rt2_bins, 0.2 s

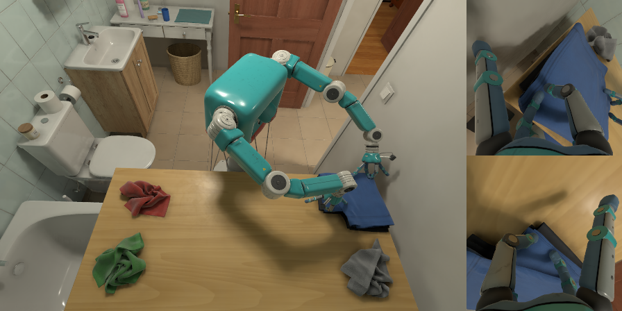R 570 -171 887, 1 0 -100, -51 86 -1, 30, tips 0 -22 123, 94 0 111, 0 21 123, -95 0 110. L 716 91 899, 45 -59 -67, 42 -52 75, 4, tips 0 8 123, 92 0 112, 0 -9 123, -96 0 108. Base. Camera 393 -787 1881, -28 50 -82, 84 54 4

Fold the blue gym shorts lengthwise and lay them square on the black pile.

0 126 128 128 128 128 128 182 128 128 128 128 128 128 128 128 128 128 128 128 128 128 128 128 128 128 233 128 128 128 128 128 128 128 129 129 128 128 128 128 128 128
